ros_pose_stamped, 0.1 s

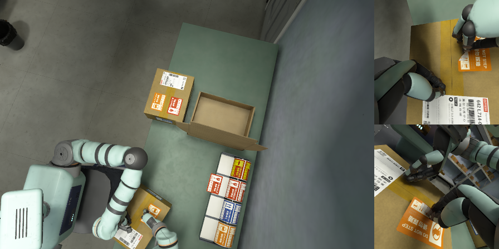R 421 4 153, -19 8 -98, -81 56 20, 0, tips 11 36 102, 17 42 106, 3 46 106. L 338 -45 151, 29 -54 -79, 21 -76 61, 0, tips 12 -35 104, 18 -43 105, 3 -41 105. Base. Camera 575 232 1270, -4 20 -98, 99 16 -1
right_pose: {position: {x: 0.4210, y: 0.0038, z: 0.1532}, orientation: {x: 0.464, y: -0.880, z: -0.081, w: 0.066}}
right_gripper: {position: 0.0000}
right_thumb: {thumb_x: 0.0107, thumb_y: 0.0362, thumb_z: 0.1022}
right_index: {index_x: 0.0171, index_y: 0.0425, index_z: 0.1056}
right_middle: {middle_x: 0.0032, middle_y: 0.0456, middle_z: 0.1062}
left_pose: {position: {x: 0.3381, y: -0.0449, z: 0.1505}, orientation: {x: 0.933, y: 0.149, z: 0.108, w: 0.309}}
left_gripper: {position: 0.0000}
left_thumb: {thumb_x: 0.0124, thumb_y: -0.0348, thumb_z: 0.1041}
left_index: {index_x: 0.0184, index_y: -0.0425, index_z: 0.1053}
left_middle: {middle_x: 0.0034, middle_y: -0.0409, middle_z: 0.1048}
base: {forward: 0.0000, left: 0.0000, turn_left: 0.000}

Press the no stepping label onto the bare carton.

right_pose: {position: {x: 0.4245, y: 0.0028, z: 0.1481}, orientation: {x: 0.460, y: -0.873, z: -0.126, w: 0.101}}
right_thumb: {thumb_x: 0.0130, thumb_y: 0.0470, thumb_z: 0.0976}
right_index: {index_x: 0.0167, index_y: 0.0349, index_z: 0.1029}
right_middle: {middle_x: 0.0038, middle_y: 0.0403, middle_z: 0.1032}
left_pose: {position: {x: 0.3387, y: -0.0453, z: 0.1502}, orientation: {x: 0.933, y: 0.149, z: 0.108, w: 0.309}}
left_thumb: {thumb_x: 0.0131, thumb_y: -0.0377, thumb_z: 0.1028}
left_index: {index_x: 0.0174, index_y: -0.0396, index_z: 0.1043}
left_middle: {middle_x: 0.0034, middle_y: -0.0411, middle_z: 0.1047}
base: {forward: 0.0001, left: -0.0001, turn_left: 0.000}
